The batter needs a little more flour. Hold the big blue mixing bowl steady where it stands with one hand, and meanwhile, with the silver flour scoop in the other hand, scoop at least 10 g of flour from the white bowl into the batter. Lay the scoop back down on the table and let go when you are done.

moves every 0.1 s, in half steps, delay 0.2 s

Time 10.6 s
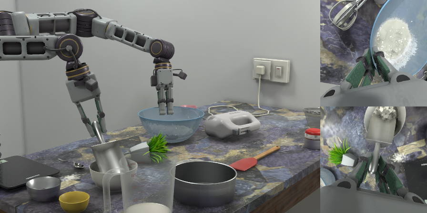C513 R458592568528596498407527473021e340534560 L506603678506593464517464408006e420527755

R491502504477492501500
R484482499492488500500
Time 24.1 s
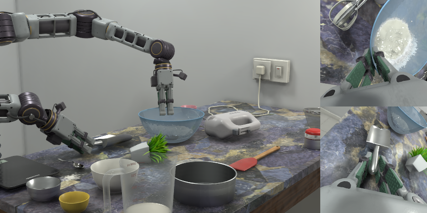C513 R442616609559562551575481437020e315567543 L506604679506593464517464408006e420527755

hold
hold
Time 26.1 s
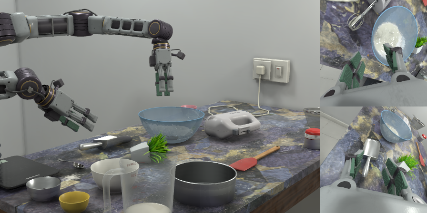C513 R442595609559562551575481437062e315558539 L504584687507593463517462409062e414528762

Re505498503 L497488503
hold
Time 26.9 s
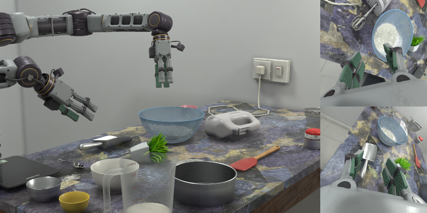C513 R442589609559562552575481437062e316555538 L504578689506593463517463409062e414527763

hold
hold
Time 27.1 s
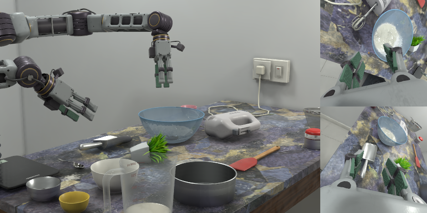C513 R442589609559562552575481437062e316555538 L504578689506593463517463409062e414527763

hold
hold
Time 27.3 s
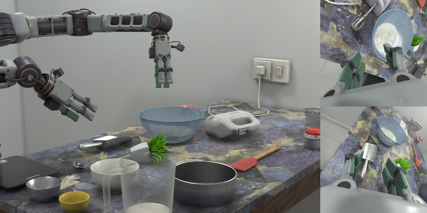C513 R442589609559562552575481437062e316555538 L504578689506593463517463409062e414527763

hold
hold
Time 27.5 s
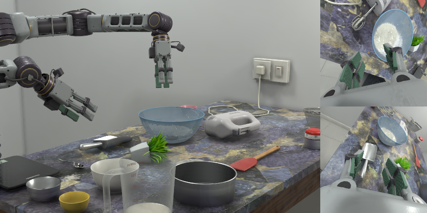C513 R442589609559562552575481437062e316555538 L504578689506593463517463409062e414528763

hold
R498496502
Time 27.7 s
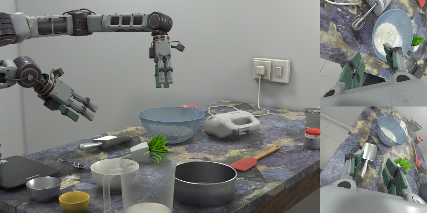C513 R442589609559562552575481437062e316555538 L504578689506593463517463409062e414528763

hold
hold
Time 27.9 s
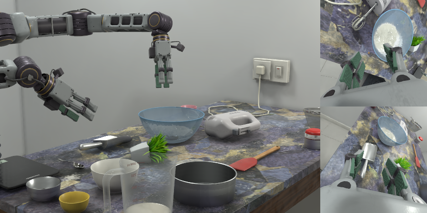C513 R442589609559562552575481437062e316555538 L504578689506593463517463409062e414528763

hold
hold
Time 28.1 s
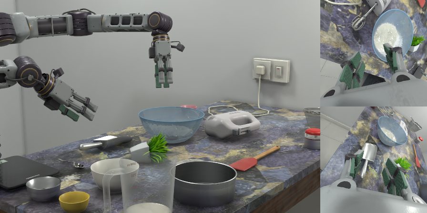C513 R442589609559562552575481437062e316555538 L504578689506593463517463409062e414528763

hold
hold
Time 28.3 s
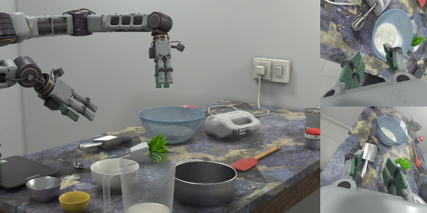C513 R442589609559562551575481437062e316555538 L504578689506593463517463409062e414528763

hold
hold
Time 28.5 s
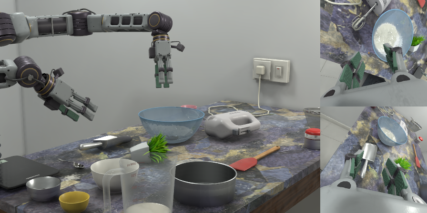C513 R442589609559562551575481437062e316555538 L504578689506593463517463409062e414528763

done
